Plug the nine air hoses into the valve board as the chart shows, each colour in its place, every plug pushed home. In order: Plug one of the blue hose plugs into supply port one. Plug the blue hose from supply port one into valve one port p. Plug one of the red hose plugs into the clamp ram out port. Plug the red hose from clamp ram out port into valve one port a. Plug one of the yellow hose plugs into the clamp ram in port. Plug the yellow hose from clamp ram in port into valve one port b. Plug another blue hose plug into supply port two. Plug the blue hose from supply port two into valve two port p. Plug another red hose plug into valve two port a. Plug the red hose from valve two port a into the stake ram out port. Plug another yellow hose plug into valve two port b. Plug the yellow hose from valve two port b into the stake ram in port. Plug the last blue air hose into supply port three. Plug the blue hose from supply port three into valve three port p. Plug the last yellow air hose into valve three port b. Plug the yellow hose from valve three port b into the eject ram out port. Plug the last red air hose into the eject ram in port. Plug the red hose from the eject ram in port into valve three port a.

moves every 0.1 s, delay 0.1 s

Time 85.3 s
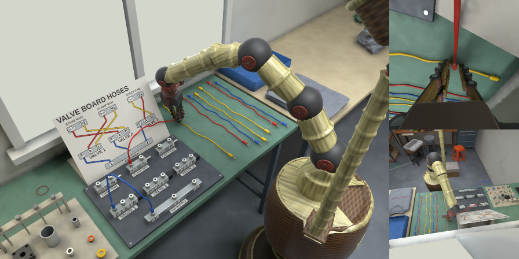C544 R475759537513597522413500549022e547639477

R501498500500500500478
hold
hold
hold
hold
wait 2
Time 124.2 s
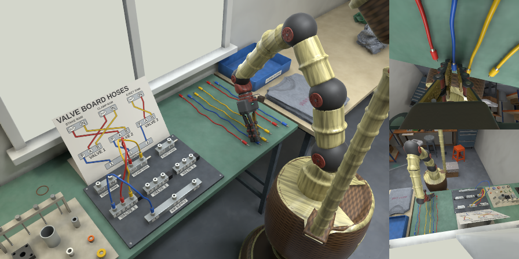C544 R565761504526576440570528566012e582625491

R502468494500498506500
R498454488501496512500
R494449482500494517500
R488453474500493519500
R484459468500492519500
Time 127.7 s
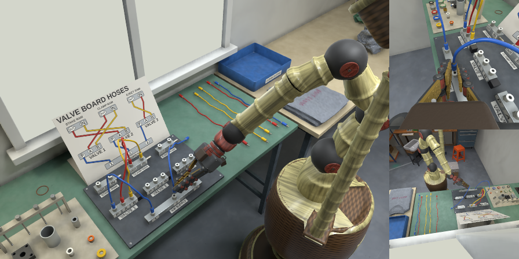C544 R482742423430562464454500589012e600621440

hold
hold
hold
hold
hold
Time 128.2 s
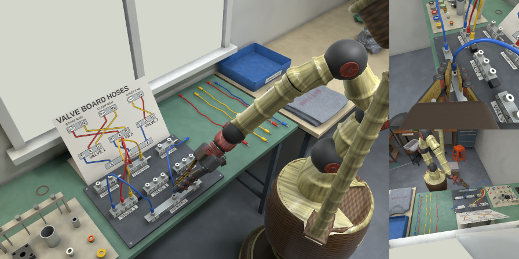C544 R482742423430562464454500589012e600621440

R501499501
R501503501500500501500
R500507500500500503500
R501507500
R502504500
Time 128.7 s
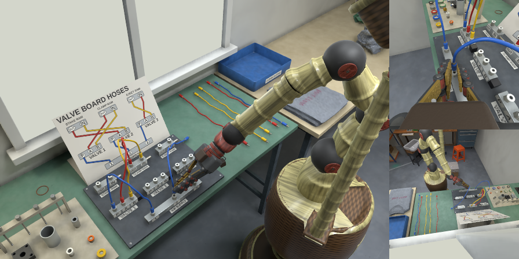C544 R482743424429560464454500589012e599623440

R502502501
R501504501
hold
hold
hold
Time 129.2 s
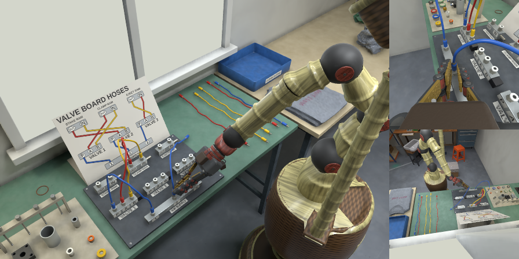C544 R482746424428560464454499589012e598624441

hold
R502505500
R502511500
R502514500
R503514500501501499500
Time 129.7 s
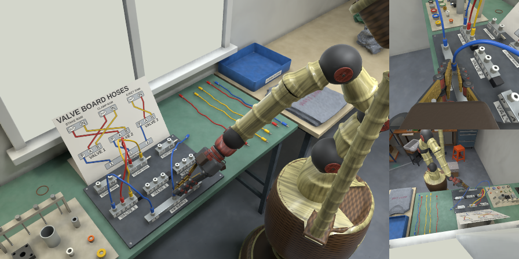C544 R482747424428559464454499589012e598626441

R503513500
hold
hold
hold
R502505501
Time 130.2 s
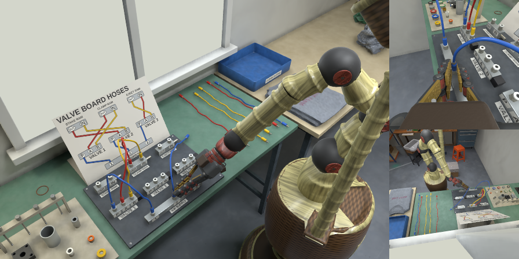C544 R482749424427557464455498589012e597627441

R502500501501500497514
R502499501501500497510
hold
hold
hold
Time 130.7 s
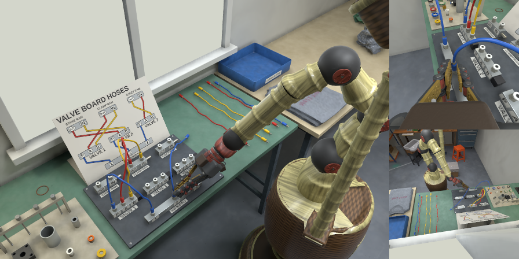C544 R482749424428560464454499589014e597626441

hold
R503496501
R511489506
R520480512501500500500
R523474518506498497500
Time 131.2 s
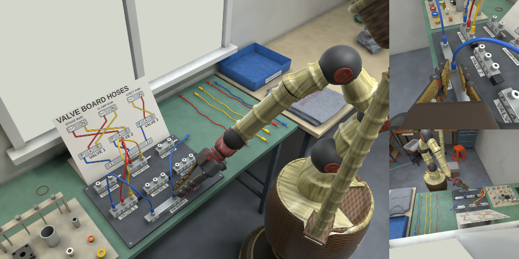C544 R483748425429560464455499589022e599625441

R518474523511496493500
R507476529515495490500
R498480533516495489500
R494484535516495489500
R494487536515494489500
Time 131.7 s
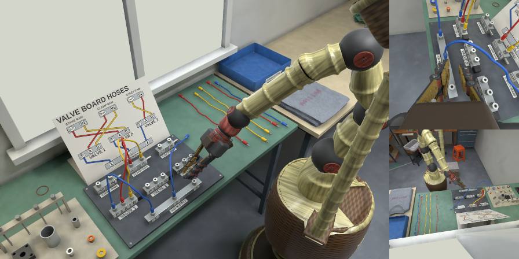C544 R490735437438574473448488585022e607612440

R495490537515494489500
R496492538515494489500
R497495538515494489500
R497496538514493488500
R498498537514493488500
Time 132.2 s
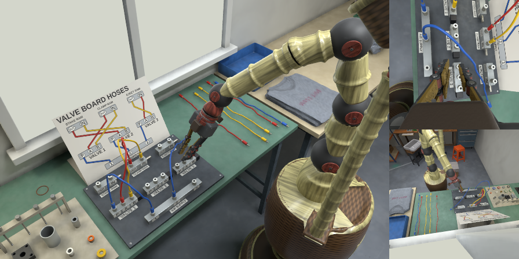C544 R487731456457589488435479573022e599607443

R498500538514493488500
R499501538514493487500
R499502538513493487500
R498503537513493487500
R498505536512492486500
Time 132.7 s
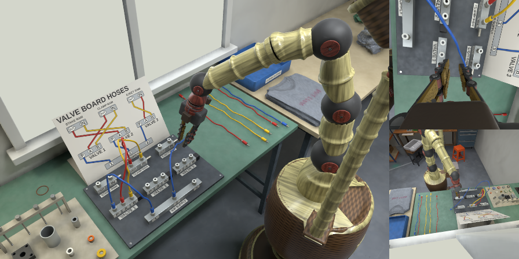C544 R486732475478597504421480558022e587609447

R497506535512492486500
R498509535512492486500
R498512534511492486500
R499517531510492485500
R500522528510493485500
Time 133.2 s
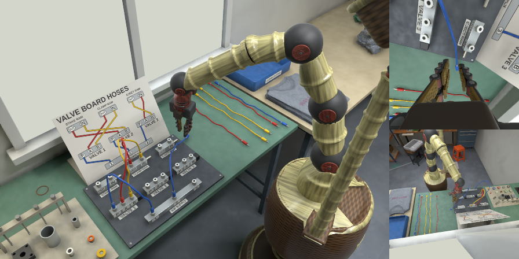C544 R484736492501598522410491543022e571616451

R501527523510493485500
R502529518509494487500
R503528513507495490500
R503518507504497494500
hold
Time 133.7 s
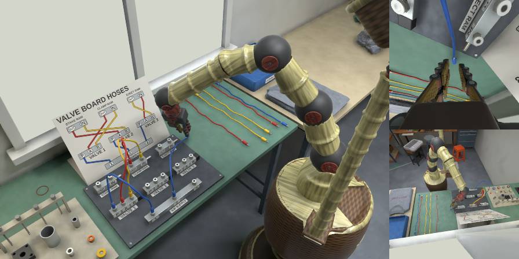C544 R484750504520591537406508532022e554626455

hold
R502498501
R501499501
hold
hold
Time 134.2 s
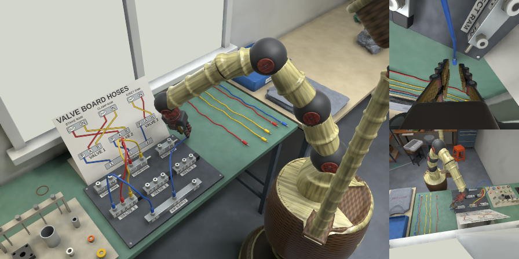C544 R485752504522590538406510532022e552628455

R501499501
hold
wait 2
R502506503
R504513507
R505517509
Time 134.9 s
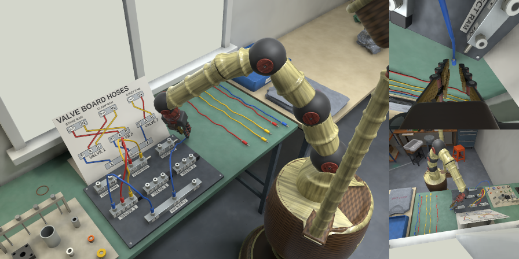C544 R484753505522590538406510532022e551628456

R505515508499501501500
R505511505
R504506503
hold
hold
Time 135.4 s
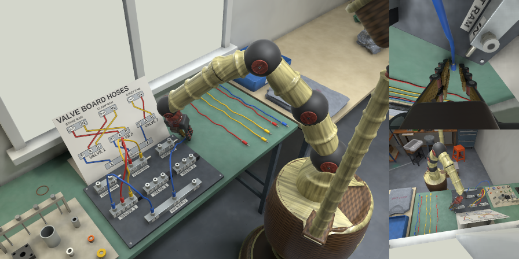C544 R486761508522590537406510532022e549631458

R501499500500499500478
hold
hold
hold
hold
